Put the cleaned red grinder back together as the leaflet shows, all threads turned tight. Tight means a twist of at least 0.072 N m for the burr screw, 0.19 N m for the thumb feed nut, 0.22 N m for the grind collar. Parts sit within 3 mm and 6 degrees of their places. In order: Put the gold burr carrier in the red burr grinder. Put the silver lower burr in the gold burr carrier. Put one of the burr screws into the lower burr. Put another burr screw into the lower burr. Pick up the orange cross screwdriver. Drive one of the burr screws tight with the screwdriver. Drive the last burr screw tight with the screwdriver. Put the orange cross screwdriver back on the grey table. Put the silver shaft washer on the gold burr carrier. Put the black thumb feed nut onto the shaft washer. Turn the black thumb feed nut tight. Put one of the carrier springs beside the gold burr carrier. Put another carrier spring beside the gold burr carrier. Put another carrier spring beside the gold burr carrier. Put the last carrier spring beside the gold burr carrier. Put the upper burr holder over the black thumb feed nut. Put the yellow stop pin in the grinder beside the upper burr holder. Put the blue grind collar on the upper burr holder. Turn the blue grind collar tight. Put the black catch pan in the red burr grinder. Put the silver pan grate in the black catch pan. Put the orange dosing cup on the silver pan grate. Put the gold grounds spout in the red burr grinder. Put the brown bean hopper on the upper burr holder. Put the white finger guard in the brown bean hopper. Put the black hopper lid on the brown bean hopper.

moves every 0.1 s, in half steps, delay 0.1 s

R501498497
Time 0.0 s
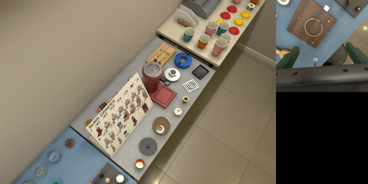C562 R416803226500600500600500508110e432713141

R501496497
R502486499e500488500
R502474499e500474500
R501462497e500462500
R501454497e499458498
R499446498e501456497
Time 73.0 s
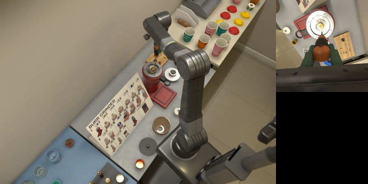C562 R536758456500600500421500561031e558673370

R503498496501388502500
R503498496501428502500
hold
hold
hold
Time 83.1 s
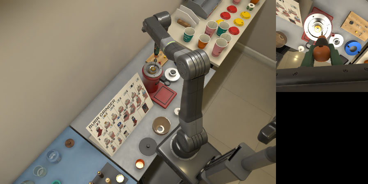C562 R536758457500600500476500597031e558673371

R503498496500378500500
R503496496501378502500
R503496496501380502500
R503498496500388500500
R501498497502430499500
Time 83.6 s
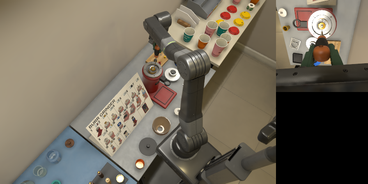C562 R537758457500600500405500532031e558673370

R500498496500474500500
hold
R501498497
hold
hold
R501506497
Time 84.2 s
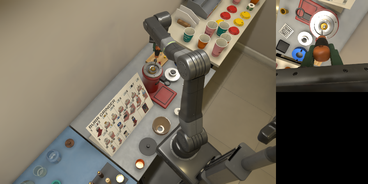C562 R536758456500600500401500511031e558673370

R501512497502508499500
R501510497502548499500
R501502497500592500500
R499500498500616500500
R499502498500622500500
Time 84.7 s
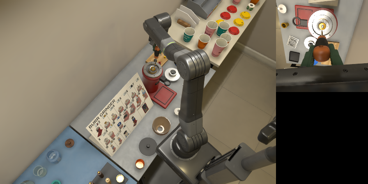C562 R536760457500600500430500572031e558673371

R499502498500620500500
R501500497500620500500
R502500499500620500500
R502502499500620500500
R502502499500620500500
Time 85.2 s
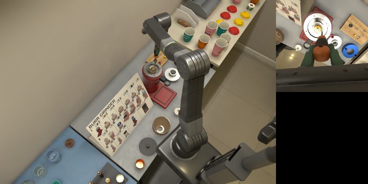C562 R536760457500600501533500594031e558673371

R501500497500620500500
R501500497500620500500
R502502499500622500500
R502502499498622501500
R503500496498620501500
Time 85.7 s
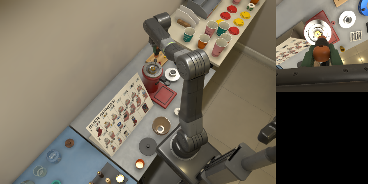C562 R536760457500600501597500522031e558673371

R503500496500620500500
R503502496500620500500
R503502496498620501500
R502500495498620501500
R500500496500620500500
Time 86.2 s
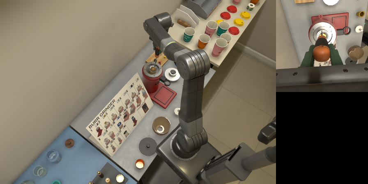C562 R537760457500600500564500423031e558673371

R500502496500620500500
R500502496500620500500
R502500495501612502500
R500494496501572502500
R501486497498520501500
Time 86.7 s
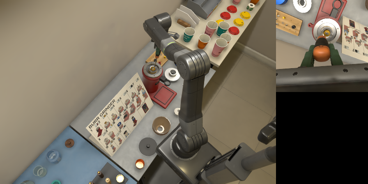C562 R537760457500600500473500404031e558673371

R499486498500454500500
R502492499500406500500
R501496497500384500500
R499498498500380500500
R499498498500380500500
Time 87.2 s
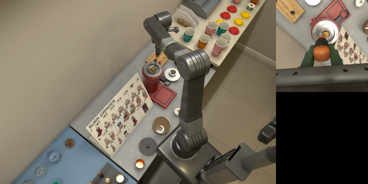C562 R537758457500600500557500418031e558673371

R499498498500380500500
R499498498500380500500
R501498497500380500500
R501498497500380500500
R501498497500380500500
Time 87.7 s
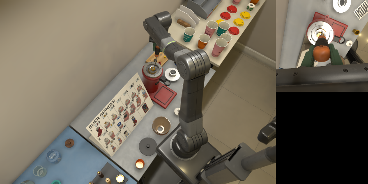C562 R537758457500600500600500504031e558673371

R498498496500380500500
R498498496500380500500
R500498496502380499500
R500498496502380499500
R500498496500380500500
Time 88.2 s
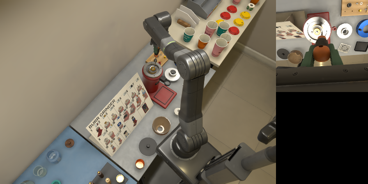C562 R536758457500600500531500595031e558673371

R500498496499380498500
R502498495500380500500
R502496495500378500500
R503496496500378500500
R501498497500380500500
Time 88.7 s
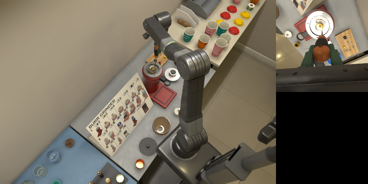C562 R536758457500600500436500577031e558673370

R501498497500380500500
R503498496501388502500
R503498496501430502500
R503498496500474500500
hold
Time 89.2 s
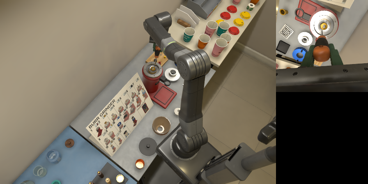C562 R537758456500600500401500512031e558673370

hold
R499506498
R499512498502508499500
R500510496500548500500
R501502497501594502500
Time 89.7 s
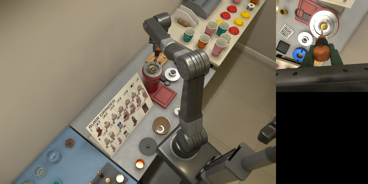C562 R536760456500600500403500525031e558673371

R499502498500616500500
R499502498500620500500
R499502498500620500500
R499502498500622500500
R499502498500622500500
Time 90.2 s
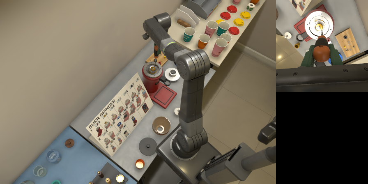C562 R536760457500600500490500599031e558673371

R502502499500620500500
R502502499500620500500
R502502499500620500500
R501502497500620500500
R503500496500622500500
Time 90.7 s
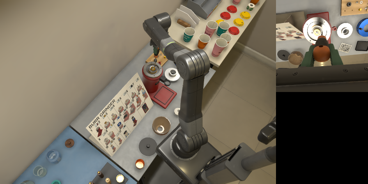C562 R536760457500600501578500563031e558673371

R504500498500622500500
R504502498500620500500
R503502496500620500500
R503500496500620500500
R503500496500620500500
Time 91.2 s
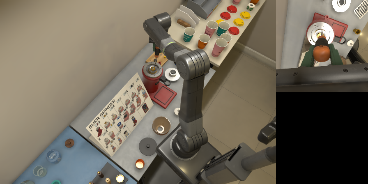C562 R537760457500600501585500448031e558673371

R503502496498620501500
R502502495500620500500
R502500495500620500500
R500500496500620500500
R500500496500614500500
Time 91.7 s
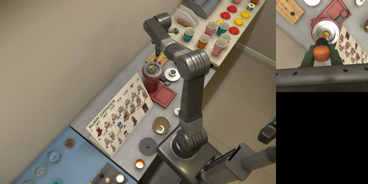C562 R537760457500600500492500400031e558673371

R500494496500572500500
R501486497501518502500
R501486497501454502500
R501492497500406500500
R501498497499384498500
